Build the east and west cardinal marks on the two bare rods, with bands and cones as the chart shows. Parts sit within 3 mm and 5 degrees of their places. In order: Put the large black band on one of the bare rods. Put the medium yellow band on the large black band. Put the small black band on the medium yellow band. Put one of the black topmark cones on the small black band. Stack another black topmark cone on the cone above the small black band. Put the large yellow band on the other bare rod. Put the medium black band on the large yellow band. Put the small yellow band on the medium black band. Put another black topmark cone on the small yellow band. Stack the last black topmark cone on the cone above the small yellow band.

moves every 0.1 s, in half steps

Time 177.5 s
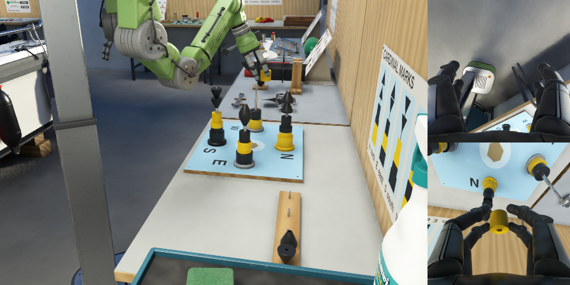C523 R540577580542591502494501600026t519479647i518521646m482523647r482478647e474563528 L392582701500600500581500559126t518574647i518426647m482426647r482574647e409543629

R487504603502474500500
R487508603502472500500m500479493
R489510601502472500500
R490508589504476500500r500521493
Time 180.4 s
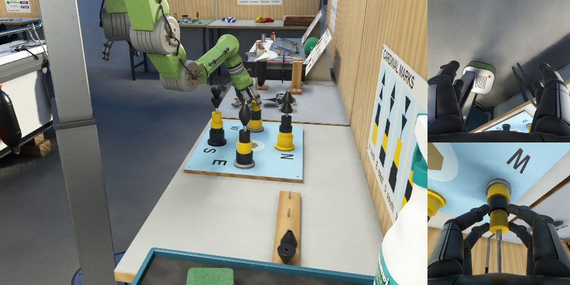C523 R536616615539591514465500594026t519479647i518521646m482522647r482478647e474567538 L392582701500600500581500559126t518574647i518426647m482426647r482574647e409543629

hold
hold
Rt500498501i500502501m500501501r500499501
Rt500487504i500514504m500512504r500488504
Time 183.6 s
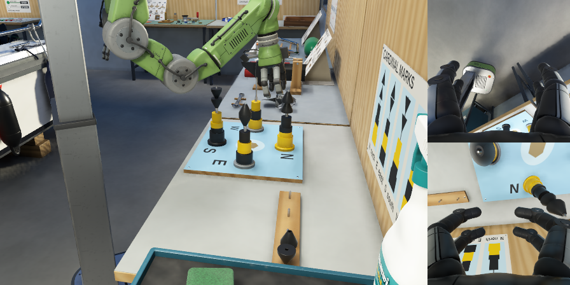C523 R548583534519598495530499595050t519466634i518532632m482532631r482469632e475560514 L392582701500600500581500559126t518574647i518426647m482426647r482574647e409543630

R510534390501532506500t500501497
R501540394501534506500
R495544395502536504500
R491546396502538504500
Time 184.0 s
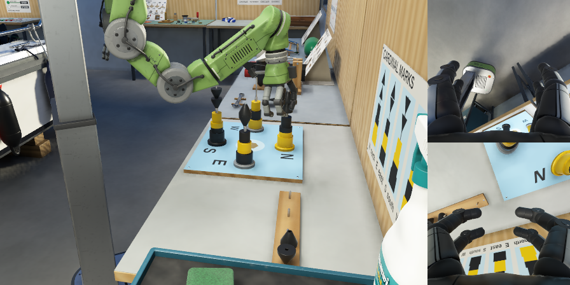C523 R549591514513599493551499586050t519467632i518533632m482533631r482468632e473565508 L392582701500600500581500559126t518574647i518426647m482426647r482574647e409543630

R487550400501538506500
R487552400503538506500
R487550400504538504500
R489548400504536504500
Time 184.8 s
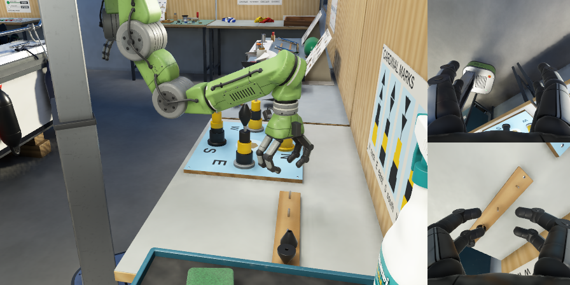C523 R545613468502600497590500544050t519467632i518533632m482533631r482468632e474572499 L392582701500600500581500559126t518574647i518426647m482426647r482574647e409543630

R495546397504534502500
R497546397502532500500
R496544401502532500500
R496542407502532500500
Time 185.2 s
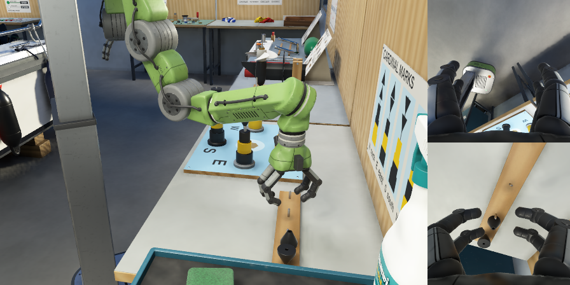C523 R544624447500600500598500521050t519467632i518533632m482533631r482468632e480571490 L392582701500600500581500559126t518574647i518426647m482426647r482574647e409543630

R494534423500526500500
R496524445498518500500
R497510474498510498500
hold
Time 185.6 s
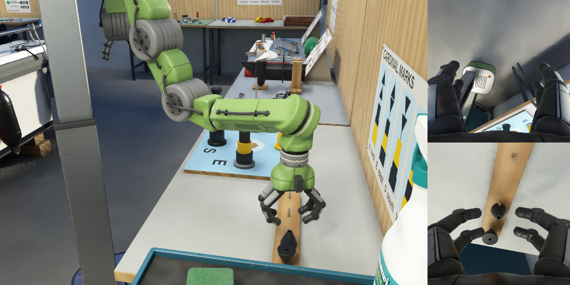C523 R543628437500600500600500509050t519467632i518533632m482533631r482468632e483570484 L392582700500600500581500559126t518574647i518426647m482426647r482574647e409543630

R498498500
hold
R500500500
hold
R500510496t500501500i500498500m500498500r500502500
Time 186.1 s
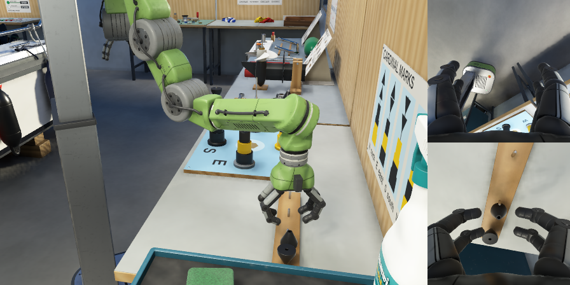C523 R543628437500600500600500509050t519467632i518533632m482533631r482468632e483570485 L392582701500600500581500559126t518574647i518426647m482426647r482574647e409543629

R501526486t500505499i500493498m500493498r500506498
R500544484t500502500i500498500m500498500r500502500
R499556488500500500500t500505498i500493497m500493497r500507497
R498556496t500499499i500502500m500502500r500498500
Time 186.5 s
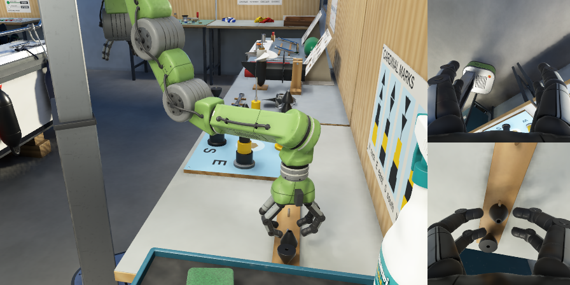C523 R544635435500600500600500509043t519470631i518529631m482529631r482471631e484569483 L392582701500600500581500559126t518574647i518426647m482426647r482574647e409543630

R500544498m500503500
R500526500
R498510500
Ri500501500
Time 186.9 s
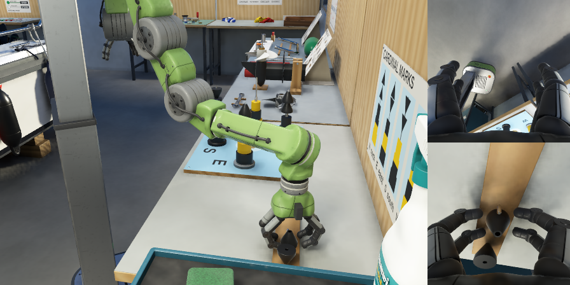C523 R544644435500600500600500509045t519469630i518530631m482531630r482470631e485569482 L392582700500600500581500559126t518574647i518426647m482426647r482574647e409543630

hold
hold
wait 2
R498498502
hold
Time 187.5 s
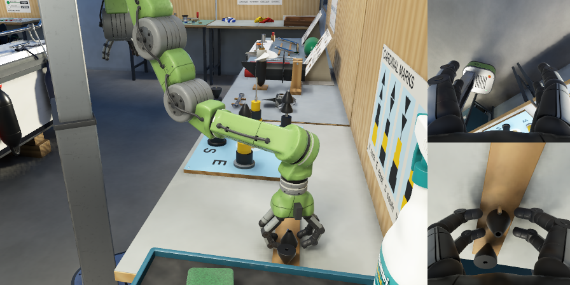C523 R544643435500600500600500509046t519469630i518531631m482531630r482469631e484569482 L392582700500600500581500559126t518574647i518426647m482426647r482574647e409543629

hold
hold
Rt500507500i500494500m500495500r500506500
Rt500513500i500489500m500489500r500511500
Rt500512500i500488500m500488500r500512500
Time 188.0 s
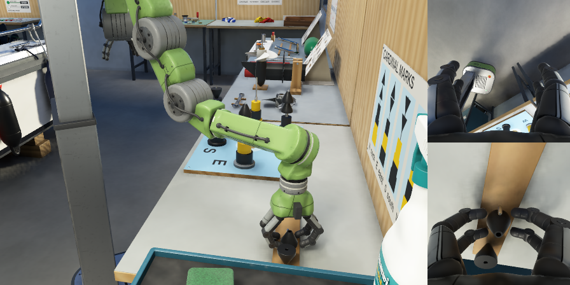C523 R544643435500600500600500509030t519478631i518524631m482524630r482476631e484569483 L392582700500600500581500559126t518574647i518426647m482426647r482574647e409543629

Rt500508500i500488500m500488500r500512500
Rt500505500i500495500m500495500r500505500
Rt500504500i500495500m500495500r500505500
Rt500496498i500494497m500494497r500506497
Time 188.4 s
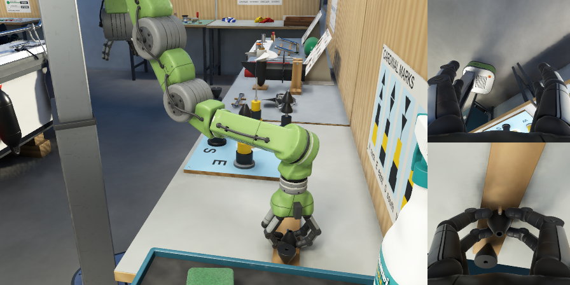C523 R544643435500600500600500509018t519483631i518518632m482518631r482483631e484569483 L392582701500600500581500559126t518574647i518426647m482426647r482574647e409543629

Rt500503495i500484491m500484491r500515491
Rt500509492i500476484m500476484r500524484
Rt500508495i500481488m500482489r500521487
R498492500t500507496i500483490m500484490r500520488
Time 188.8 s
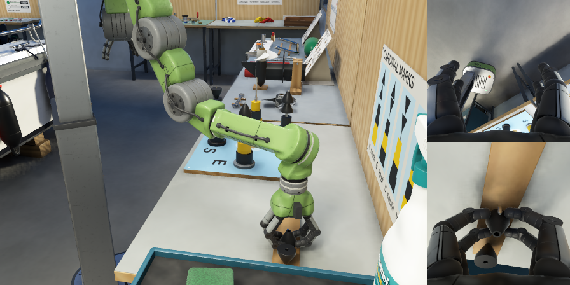C523 R544643435500600500600500509019t519481629i518516631m482516630r482482631e484569483 L392582700500600500581500559126t518574647i518426647m482426647r482574647e409543629

R498480500
R500466500i500483489
R500452498500498500500i500482489m500484490
R499450508500494500500t499508495i500481488m500483489r500522486
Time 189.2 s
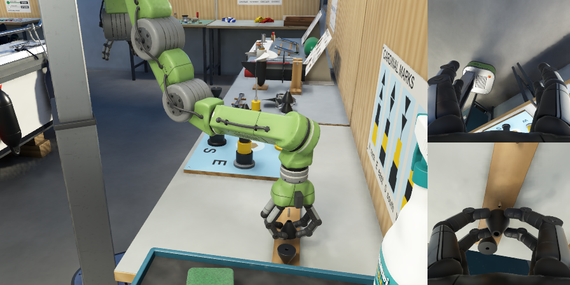C523 R544635435500600500599500510019t519481629i518516630m482515630r482482631e484570483 L392582700500600500581500559126t518574647i518426647m482426647r482574647e409543629

R500456522500486500500t499510494i500479487m500481488r500524485
R499468524502486502500t499511493i500478485m500480486r500525483
R499484512502492502500m500480487
Rt500511493i500478486r500524484
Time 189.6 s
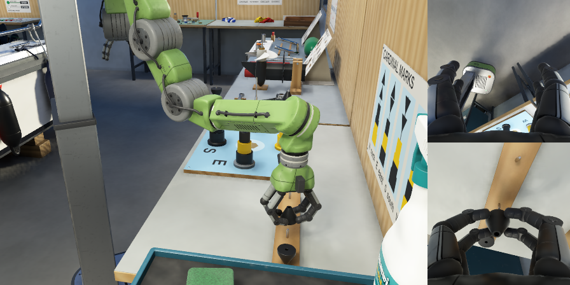C523 R544630439500600500598500518020t518480630i518516630m482516630r482482631e483570485 L392582701500600500581500559126t518574647i518426647m482426647r482574647e409543629

R498502500500500500500i500479486
hold
hold
R501484526500488500500
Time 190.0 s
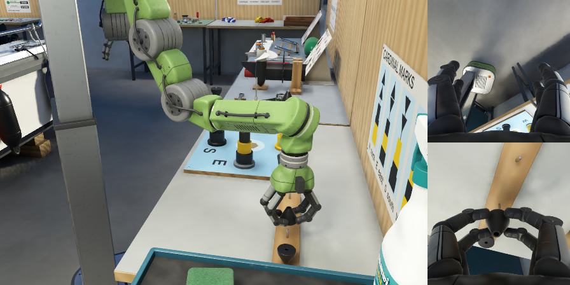C523 R544630439500600500598500519020t519480630i518516630m482515630r482482631e482570485 L392582700500600500581500559126t518574647i518426647m482426647r482574647e409543629

R504470557500476500500i500479487m500481488
R505462581500468500500
R506462593500464500500
R508462597502464500500
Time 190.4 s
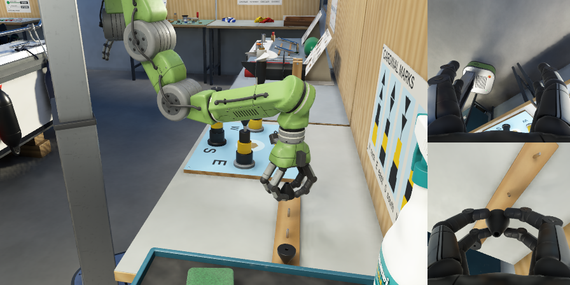C523 R545622457500600499591500542020t519480630i518516630m482515630r482482631e479572492 L392582701500600500581500559126t518574647i518426647m482426647r482574647e409543629

R508464597502464500500
R510464598502462500500
R512464598502462502500
R514464596502462502500
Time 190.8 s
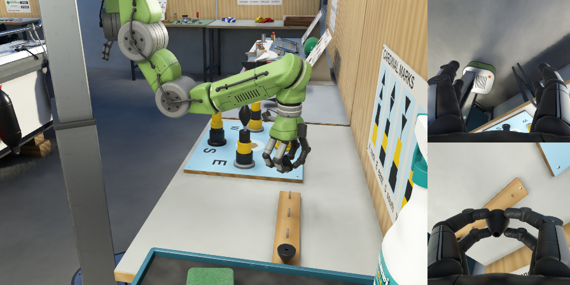C523 R547614479500600499576501565020t519480630i518516630m482515630r482482631e476572499 L392582701500600500581500559126t518574647i518426647m482426647r482574647e409543629

R514464596502462500500
R514464596502464500500
R512462596502464500500
R510462596502462500500
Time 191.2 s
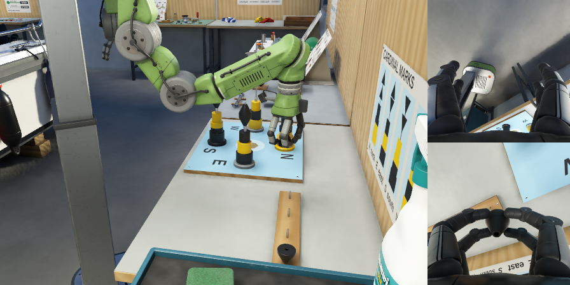C523 R550606500500600499555501583020t519480630i518516630m482515630r482482631e477570503 L392582701500600500581500559126t518574647i518426647m482426647r482574647e409543629

R506460595502462500500
R502462597502464500500
R497462600502464500500
R491462600502464500500
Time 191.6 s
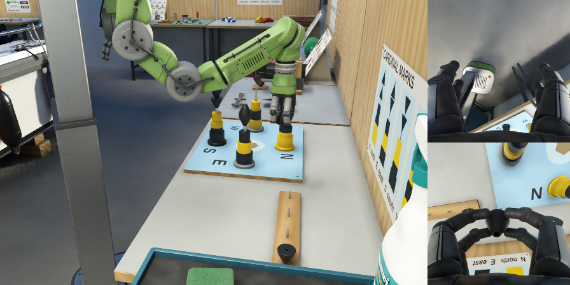C523 R550598521500600499530501595020t519480630i518516630m482515630r482482631e479564509 L392582701500600500581500559126t518574647i518426647m482426647r482574647e409543629

R485464599502466500500i500480487m500482489
R481466601502468500500
R479468600502468502500
R479470598502470502500
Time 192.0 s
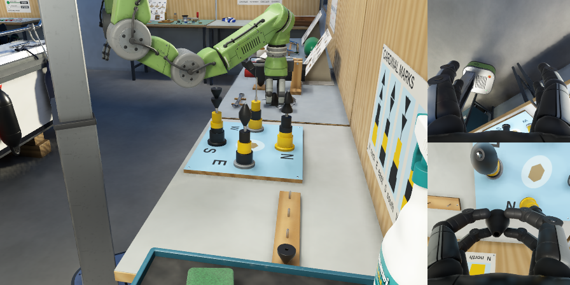C523 R546591544500600499506501600020t519481630i518516630m482515630r482482631e480557515 L392582701500600500581500559126t518574647i518426647m482426647r482574647e409543629

R479470598502472500500
R479472598502474500500
R481472601504476500500
R487472603504478500500
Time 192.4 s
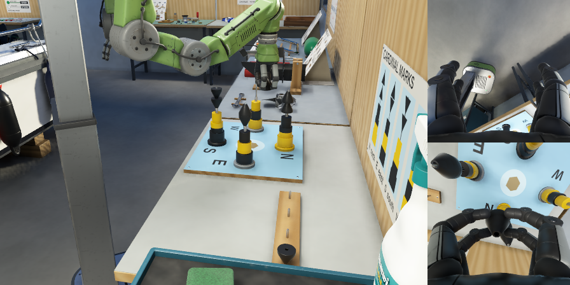C523 R542585566500600499487501599020t519481630i518516630m482515630r482482631e483550523 L392582701500600500581500559126t518574647i518426647m482426647r482574647e409543629

R491474602502480500500
R495478602502484500500
R501480605502486498500
R503486605502486498500
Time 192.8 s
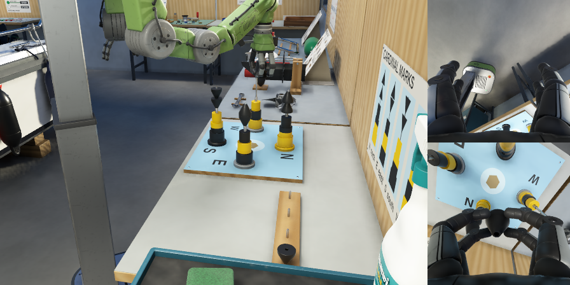C523 R542581589500600499475501597020t519481630i518516630m482515630r482482631e489545537 L392582701500600500581500559126t518574647i518426647m482426647r482574647e409543629

R503494603502486498500
R501506601504486500500
R498516596504486500500
R496524576504488498500
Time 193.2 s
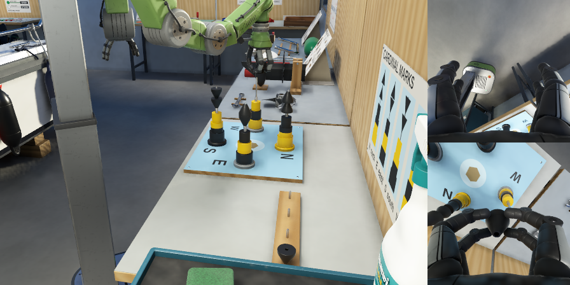C523 R541583611499600499464501593020t519481630i518516630m482515630r482482631e495542552 L392582701500600500581500559126t518574647i518426647m482426647r482574647e409543629

R493524551504490496500
R495514524
Re496462498
R500498496502500500500
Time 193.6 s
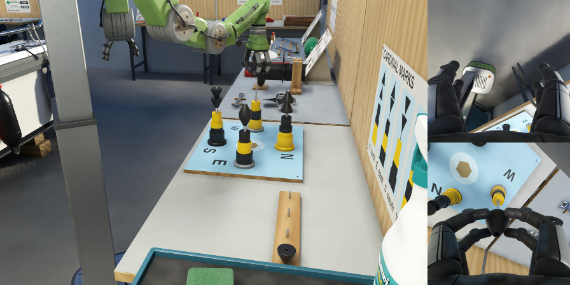C523 R540586616500600500461500592020t519481630i518516630m482515630r482482631e495542557 L392582701500600500581500559126t518574647i518426647m482426647r482574647e409543629

hold
R500500496
hold
hold
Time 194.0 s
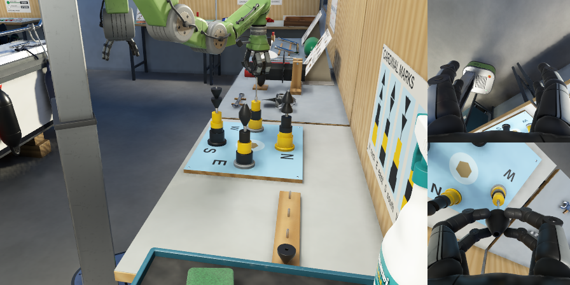C523 R540586616499600500461500592020t519481630i518516630m482515630r482482631e495542557 L392582701500600500581500559126t518574647i518426647m482426647r482574647e409543629

hold
R501498494
hold
hold
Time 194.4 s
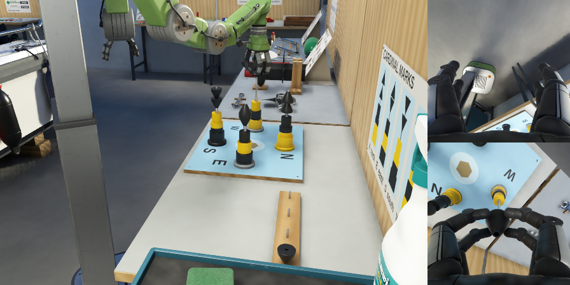C523 R541586616500600500461500592020t519481630i518516630m482515630r482482631e495542556 L392582701500600500581500559126t518574647i518426647m482426647r482574647e409543629

Re493462493
Re493462493
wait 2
R498502498496500496500
R496506502494500495500
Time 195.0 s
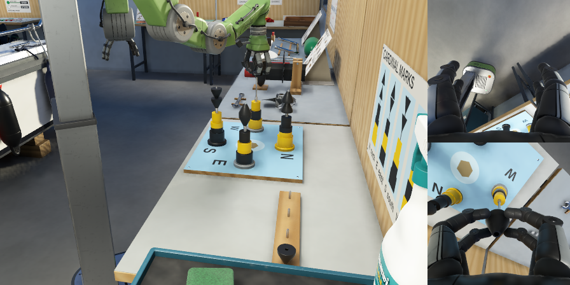C523 R541586616501600499461501592020t519481630i518516630m482515630r482482631e495542557 L392582701500600500581500559126t518574647i518426647m482426647r482574647e409543629

R496512502
R498518498500500498500
R498528496
R498536496t500511492i500480488m500483490r500524483
